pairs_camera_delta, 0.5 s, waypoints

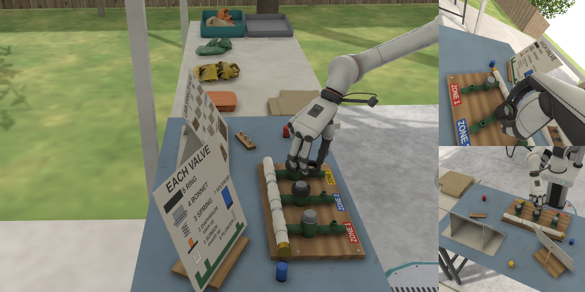R 275 53 1305, 1 86 52, -80 32 -51, 52, tips 21 29 176, 33 102 178, 9 102 178, -14 60 80, -31 59 72. Base. Camera 1723, -1 -86 -51

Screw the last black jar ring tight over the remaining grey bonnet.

position x=-20 y=+68 z=-106 rotation rx=-0.9 ry=-23.8 rz=-14.1 grip=-15 thumb thumb_x=+1 thumb_y=+13 thumb_z=-2 index index_x=-1 index_y=-5 index_z=-1 middle middle_x=+0 middle_y=-6 middle_z=-1 ring ring_x=+0 ring_y=+0 ring_z=+0 little little_x=+1 little_y=+0 little_z=+0 | base forward=+0 left=+0 turn_left=+0.0
